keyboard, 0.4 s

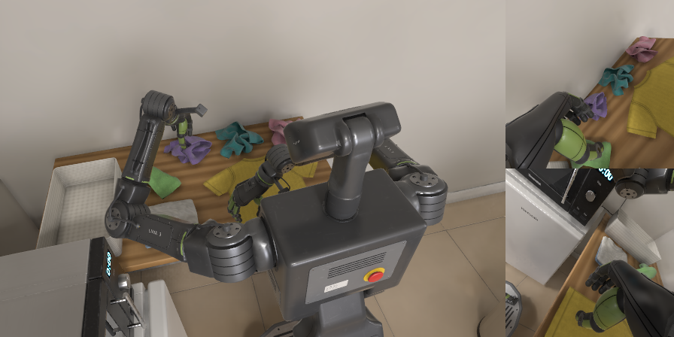R -42 879 683, 1 100 0, -98 1 -22, 45, tips 15 17 124, 21 76 126, 4 77 125, -12 77 122, -27 80 109. L -231 723 863, 0 100 -1, -7 -1 -100, 45, tips 15 -17 124, 21 -77 126, 4 -77 125, -12 -77 122, -27 -80 109. Base. Camera 1863, -2 71 71, 100 3 0

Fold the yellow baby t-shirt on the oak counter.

R> a1 f9 s1 x10 thumb 0 1 0 middle 0 -2 0 ring 0 -1 0 little 0 -4 0 L> d13 f22 w6 e13 x19 thumb 1 -12 -2 index 0 8 -1 middle 0 3 -1 little 0 1 0
